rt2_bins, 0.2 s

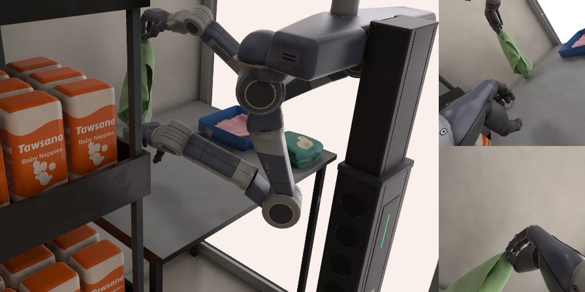R 705 48 1174, 64 4 -76, 76 6 65, 0, tips 17 44 121, 22 57 126, 4 57 125, -13 51 122, -27 54 109. L 425 236 931, 44 -15 -88, -84 27 -47, 43, tips 15 -18 124, 21 -76 125, 4 -76 126, -13 -76 122, -28 -78 110. Base. Camera -556 1014 1560, 61 -66 -44, -71 -70 6

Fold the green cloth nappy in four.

0 110 128 111 129 134 128 255 128 128 128 128 128 128 128 128 128 128 128 128 128 128 128 128 128 128 128 128 128 141 128 128 128 128 128 128 128 128 128 128 128 128 128 128 128 128 128 128
